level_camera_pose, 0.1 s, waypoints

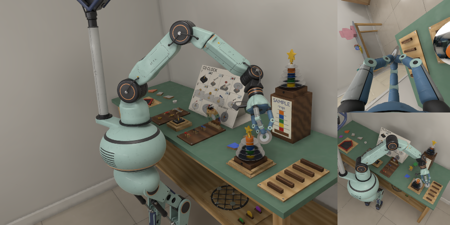R 286 552 1002, -3 65 -76, 49 67 55, 0, tips 0 -8 146, 6 4 145, -5 4 146. Base. Camera 742, -6 39 92, 99 15 0
R571638501497565424549567555000t500500500i500500500m500500500 B500500500

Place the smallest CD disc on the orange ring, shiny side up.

R571636510495551414534581547000t500512494i487492490m515491489
